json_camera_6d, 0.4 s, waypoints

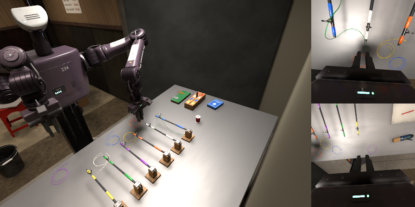R -383 107 636, 9 82 57, -67 47 -58, 14. L -90 89 983, 9 82 57, -63 49 -60, 14. Base. Camera 1545, -9 -82 -57
{"right": {"position": [-0.383, 0.107, 0.636], "rotation": [0.740, 0.327, -0.588, -0.667, 0.474, -0.575], "gripper": 0.014}, "left": {"position": [-0.090, 0.089, 0.983], "rotation": [0.772, 0.304, -0.558, -0.629, 0.491, -0.603], "gripper": 0.014}, "base": [0.000, 0.000, 0.000]}

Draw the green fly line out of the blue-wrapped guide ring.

{"right": {"position": [-0.384, 0.108, 0.637], "rotation": [0.740, 0.327, -0.588, -0.667, 0.474, -0.575], "gripper": 0.014}, "left": {"position": [-0.079, 0.140, 1.004], "rotation": [0.800, 0.277, -0.533, -0.593, 0.502, -0.629], "gripper": 0.014}, "base": [0.000, 0.000, 0.001]}
